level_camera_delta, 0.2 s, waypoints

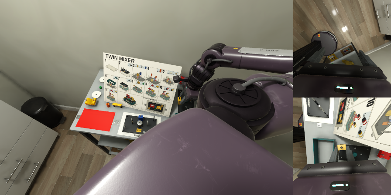R 187 559 370, -18 98 1, -5 -2 100, 23. L -414 493 -91, 0 100 0, -72 0 69, 110. Base. Head -46 56. Camera 686, 0 82 57, 100 0 0

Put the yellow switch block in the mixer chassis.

R480497481498482499478 L500500500 B500500500 E501500
